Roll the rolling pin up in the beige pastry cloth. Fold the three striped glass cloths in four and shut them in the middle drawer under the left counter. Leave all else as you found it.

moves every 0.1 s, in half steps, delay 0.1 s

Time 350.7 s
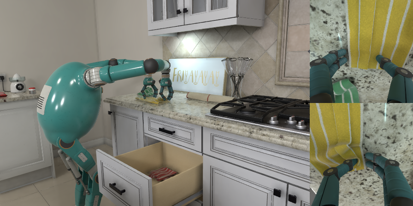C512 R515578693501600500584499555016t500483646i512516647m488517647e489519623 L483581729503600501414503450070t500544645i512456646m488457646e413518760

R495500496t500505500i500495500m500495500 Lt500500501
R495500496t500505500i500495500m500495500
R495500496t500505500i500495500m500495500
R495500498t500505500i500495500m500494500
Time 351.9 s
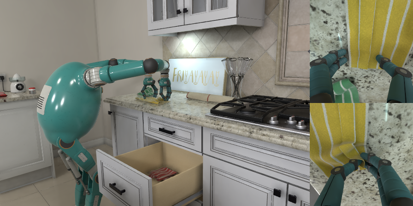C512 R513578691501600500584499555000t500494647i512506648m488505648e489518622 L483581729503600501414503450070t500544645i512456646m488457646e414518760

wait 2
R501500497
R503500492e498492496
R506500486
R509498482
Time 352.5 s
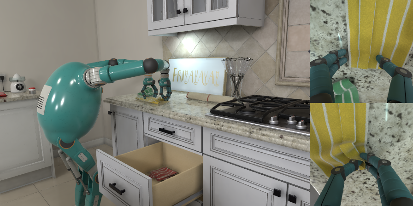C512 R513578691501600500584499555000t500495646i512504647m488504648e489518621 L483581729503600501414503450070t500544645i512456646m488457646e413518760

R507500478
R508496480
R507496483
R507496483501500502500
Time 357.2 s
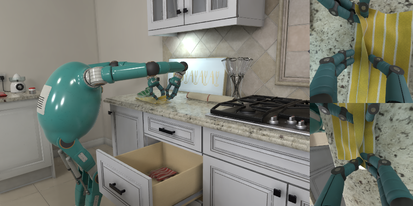C512 R518573681454588487575546548000t500496646i512504647m488504648e491523638 L502579701536590475420517443032t500525645i512476646m488476646e416523754

L509502518504500503500t500498500i500502500m500502500
L502500517506500503500t500490497i500508498m500508498
L495500516506500503500t500505503i500496502m500497502
L489502517505500504500
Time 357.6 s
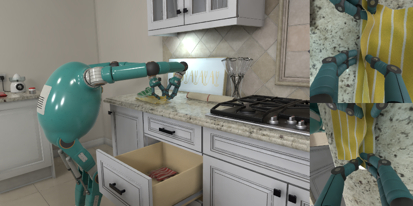C512 R518573681454588487575546548000t500496646i512504647m488504648e491523639 L504579704534591478419517444018t500518644i512482645m488482645e417523752

L486500521505500504500t500506502
L487500523505500504500
L486500521506500503500
L486500521506500503500
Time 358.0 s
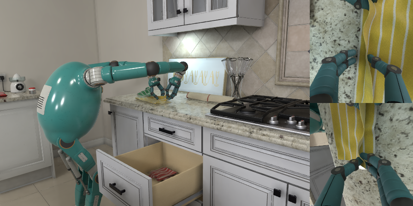C512 R518573681454588487575546548000t500496646i512504647m488504648e491523639 L501579709532593481418516445025t500521646i512479647m488479647e416522755

L488500520506500506500
L488502520506500506500
L487500518506500503500
L488500520506500503500
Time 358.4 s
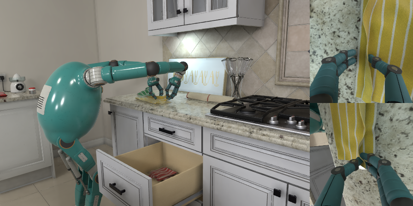C512 R518573681454588487575546548000t500496646i512504647m488504648e491523639 L498580713528595485418516445025t500522645i512479647m488479647e415521757

L488500520506500506500
L490500519506500506500
L491500516505500504500
L491502514504500503500
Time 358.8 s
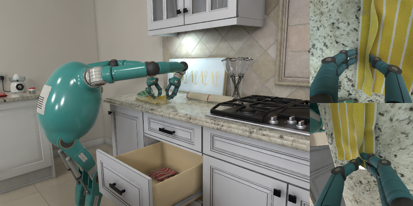C512 R518573681454588487575546548000t500496646i512504647m488504648e491523639 L496579718525596490417516446025t500522645i512479647m488479647e414520759

L495500512504500503500
L496500509
L497500504
hold
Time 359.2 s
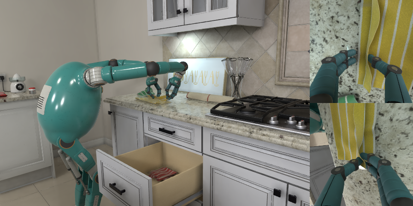C512 R518573681454588487575546548000t500496646i512504647m488504648e491523639 L494580720524597492417516446025t500522645i512479647m488479647e414519760

hold
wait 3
L497500504501500502500
L496500509
L492500515502500504500
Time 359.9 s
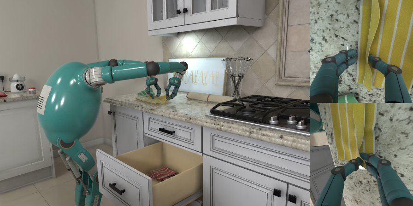C512 R518573681454588487575546548000t500496646i512504647m488504648e491523639 L494580721523597492417515446025t500522645i512479647m488479647e413519760

L490500519503500505500
L489500522504500507500
L490500523504500507500
L490500523503500505500
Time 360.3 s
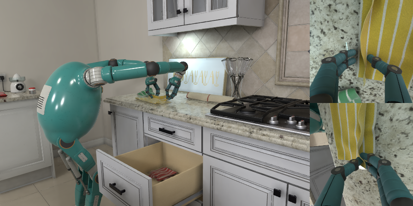C512 R518573681454588487575546548000t500496646i512504647m488504648e491523639 L491580725519598494416513447025t500522645i512479647m488479647e413519761

L490500523504500507500
L489500522504502507500
L489500522502502508500
L490500523503500510500
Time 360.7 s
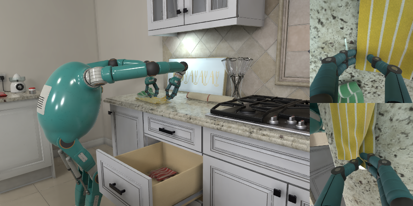C512 R518573681454588487575546548000t500496646i512504647m488504648e491523639 L489580730514599497415510448025t500522645i512479647m488479647e412518763

L492498523502500508500
L495498516503500505500
L497500511502500504500
hold
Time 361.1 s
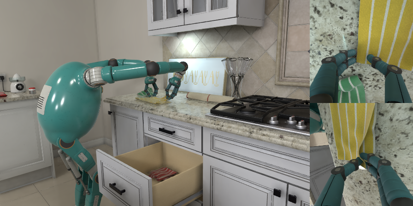C512 R518573681454588487575546548000t500496646i512504647m488504648e491523639 L487579735509600498415506448025t500522645i512479647m488479647e412518763

L499500503501500502500
hold
hold
L499500498498500501500t500496500i500505500m500505500
